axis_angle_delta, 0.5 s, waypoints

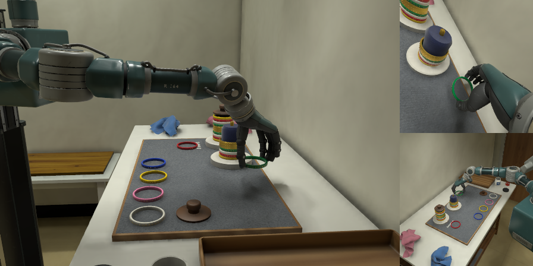R 718 -71 74, 2 -1 -100, 61 79 0, 66, tips 15 8 125, 21 89 125, 4 89 125, -12 85 122, -27 86 109. Camera 760 -872 361, -21 94 -27, 98 22 0

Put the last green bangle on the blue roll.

position: -3.7 6.3 9.1; rotation: 0.02 0.00 -1.00 11.3; gripper: 5.1; thumb: 0.1 0.9 0.0; index: 0.0 -0.8 0.0; middle: 0.0 -0.2 0.0; ring: 0.0 -0.1 0.0; little: 0.0 0.0 0.0
